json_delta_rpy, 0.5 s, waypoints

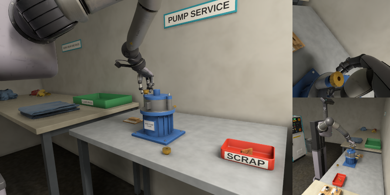R 487 -80 201, -1 -1 -100, 100 0 -1, 36, tips 12 15 105, 20 63 105, 6 64 105, -8 34 55. Base. Camera -114 -596 292, 75 64 -15, 64 -76 -5

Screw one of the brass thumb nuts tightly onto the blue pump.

{"arm": {"position": {"x": -0.1, "y": 0.6, "z": 1.2}, "rotation": {"roll": 0.1, "pitch": -0.5, "yaw": 22.0}, "thumb": {"thumb_x": 0.0, "thumb_y": -0.2, "thumb_z": 0.0}, "index": {"index_x": 0.0, "index_y": -0.1, "index_z": -0.1}, "middle": {"middle_x": 0.0, "middle_y": 0.1, "middle_z": 0.0}, "ring": {"ring_x": 0.0, "ring_y": 0.0, "ring_z": -0.6}}, "base": {"forward": -0.2, "left": -0.1, "turn_left": 0.0}}
